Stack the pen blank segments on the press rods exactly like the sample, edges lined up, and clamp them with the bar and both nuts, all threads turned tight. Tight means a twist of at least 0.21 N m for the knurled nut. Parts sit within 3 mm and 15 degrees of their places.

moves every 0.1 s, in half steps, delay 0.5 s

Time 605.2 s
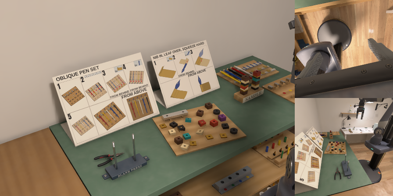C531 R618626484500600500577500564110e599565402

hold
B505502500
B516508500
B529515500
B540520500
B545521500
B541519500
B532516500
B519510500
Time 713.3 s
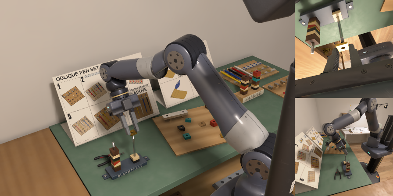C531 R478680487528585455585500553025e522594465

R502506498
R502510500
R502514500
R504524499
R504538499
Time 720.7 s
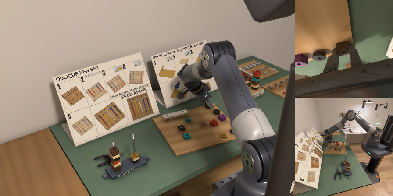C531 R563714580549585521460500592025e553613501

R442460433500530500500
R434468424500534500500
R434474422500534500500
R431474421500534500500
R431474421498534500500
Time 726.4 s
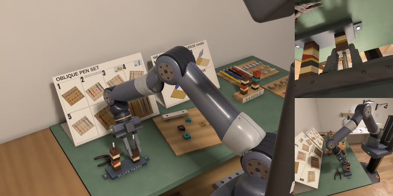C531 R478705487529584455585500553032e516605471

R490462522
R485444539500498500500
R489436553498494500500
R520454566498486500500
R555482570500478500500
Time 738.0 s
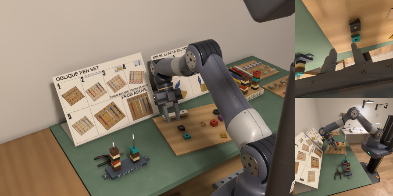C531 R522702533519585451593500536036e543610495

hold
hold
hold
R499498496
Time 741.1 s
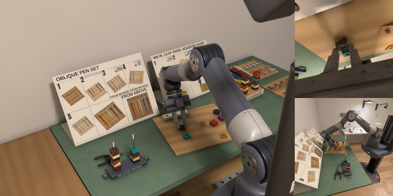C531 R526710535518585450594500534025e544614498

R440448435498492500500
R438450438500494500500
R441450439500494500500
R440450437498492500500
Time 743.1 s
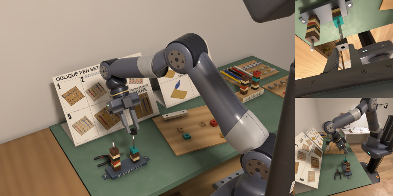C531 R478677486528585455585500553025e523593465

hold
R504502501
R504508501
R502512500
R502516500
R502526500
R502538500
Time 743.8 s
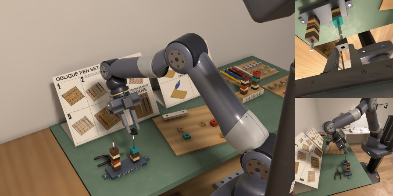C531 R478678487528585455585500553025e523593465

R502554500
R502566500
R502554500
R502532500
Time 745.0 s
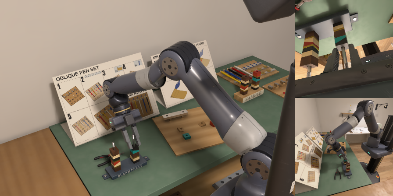C531 R478696487528585455585500553025e518600469

hold
R493490516
R484484535
R492480556500504500500
R512480567500506500500
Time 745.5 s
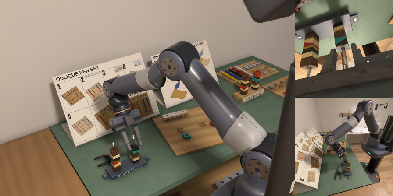C531 R478697487528585455585500553035e518601469

R550492554500510500500
R584504530500512500500
R599508521500514502500
R601510523502514500500
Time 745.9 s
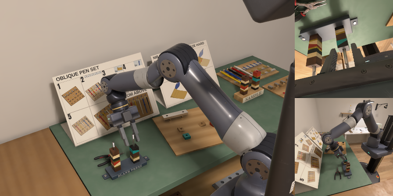C531 R476694494528585455585500552035e518604472

R601510523502514500500
R601510521500514500500
R599510521500514500500
R599510523500514500500
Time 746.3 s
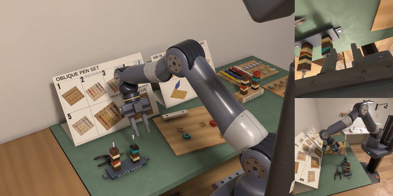C531 R491694503523585452590500544035e527600477

R599510523500514500500
R599510521500514498500
R599510521502514498500
R599510521502512500500
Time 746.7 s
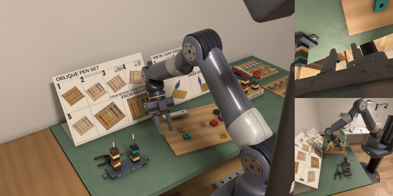C531 R510696508519585450594500535035e536596480

R599510521500512500500
R599510523500514500500
R597510524500514500500
R593510520500512498500
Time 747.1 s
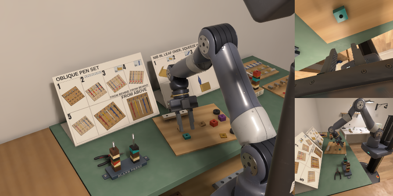C531 R535699514513585448597500523035e551593485

R574508516500510498500
R553506511502508500500
R527502505
R508500501
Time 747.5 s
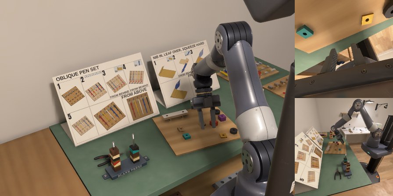C531 R554701519507585448599500514035e561593488

R500500498500500498500
hold
hold
R502498500
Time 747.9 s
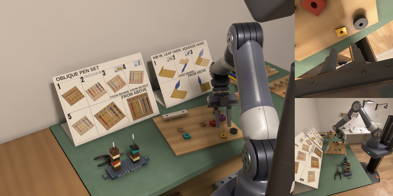C531 R569703522503585447600500507035e571595491

hold
R500506500
R498520498
R498534498
R500544500
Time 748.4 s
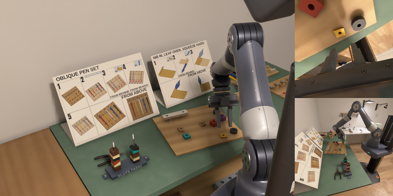C531 R569703522504585447600500507035e571595491

R500542500
R500528500
R500514498
hold
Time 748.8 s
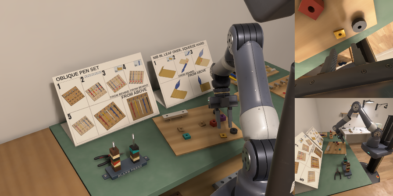C531 R569705522504585447600500507035e571596492

R502500498
R502498498500500500465
hold
hold
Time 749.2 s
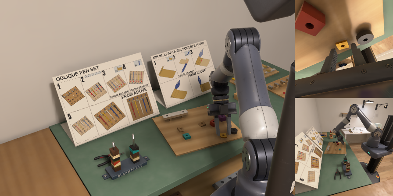C531 R569714522504585447600499507035e570601496

hold
hold
hold
hold
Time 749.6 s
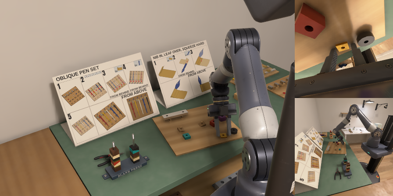C531 R569714522504585447600499507029e571601496

hold
R498500498
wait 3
R500478498
R495454495
R469442485500494500500
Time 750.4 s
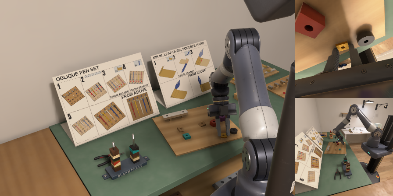C531 R569714522504585447600499507025e570601496

R441442476500490500500
R422450469500488500500
R413456464500488500500
R410458463498486500500
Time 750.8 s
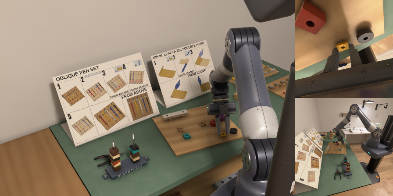C531 R568710522504585447600499507025e570598494

R413460464498486502500
R413460464500486502500
R412460462500486500500
R413460464500488500500
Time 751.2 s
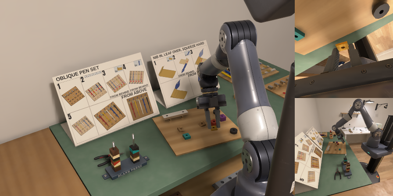C531 R552698516509585448599499516025e561590485

R411458465498488502500
R413460466498486502500
R413460464500486500500
R413462464500486500500
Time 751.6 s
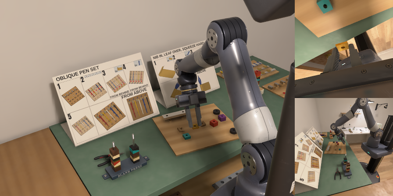C531 R535691509514585449597499526025e553587479

R411466465498486500500
R411474465498488500500
R408480463500486502500
R406490464500486502500
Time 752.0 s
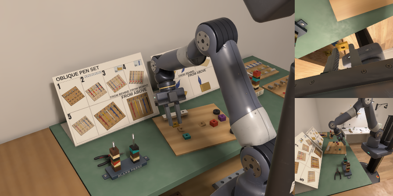C531 R512681500520585451593499537025e542585470

R413504464500486500500
R441520476
R474528488498496502500
R495518497
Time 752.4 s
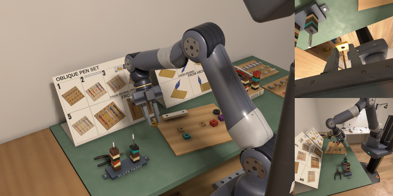C531 R492675492525585454588499547025e532587466

R502506500
hold
hold
R502498500
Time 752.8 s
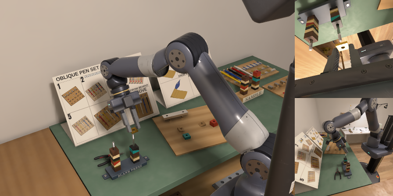C531 R478678487529585455585499553025e524593465

hold
R504500499
R504504499
R502508500
R502514500
R502524500
R502534500
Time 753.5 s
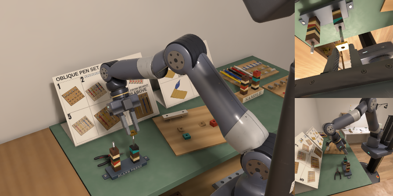C531 R478680487528585455585500553025e522594465

R502546500
R502552500
R502546500
R502526500
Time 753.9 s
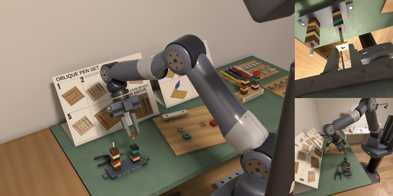C531 R478682487528585455585500553025e522595466

R502510500
hold
hold
R502500500502500500511
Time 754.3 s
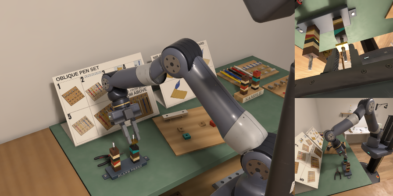C531 R478693487528584455585500553025e519600468

hold
R502498500500500500500
hold
hold
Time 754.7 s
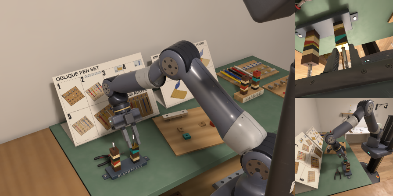C531 R478695487528585455585500553025e519600469

hold
hold
hold
R504498499
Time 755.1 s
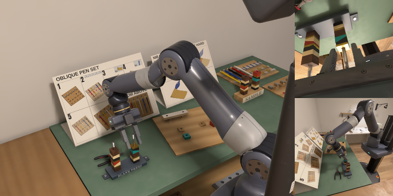C531 R478695487528585455585500553036e519600469

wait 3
R494484513
R489470528
R500464547
R520466559
R553484560
R580506551
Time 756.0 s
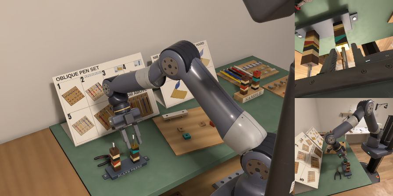C531 R478694488528585455585500553036e519600469

R591514545500498500500
R593516545
R591516545
R591516547
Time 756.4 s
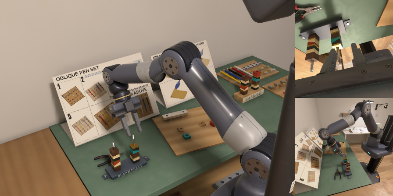C531 R480688499528585455585500553036e520602472

R591514547500498500500
R591514545
R593514545
R593516545
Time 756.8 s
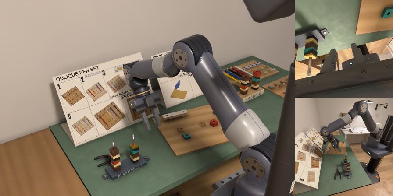C531 R499691509528585455584500554036e529599478

R589516545
R589516545502498498500
R591514545
R591514545500498500500
